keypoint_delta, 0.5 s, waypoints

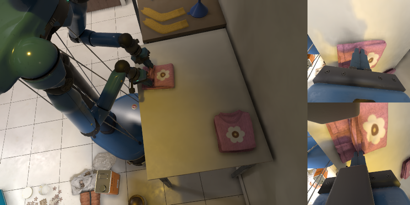R -181 1067 629, 44 89 9, 90 -44 -3, 3. L -176 1067 747, 43 89 -12, 90 -44 -4, 5. Base. Camera 1108, -13 89 43, 99 14 0

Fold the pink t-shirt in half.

R502500501473510499499503498 L502499499496506502474511504 B500500500
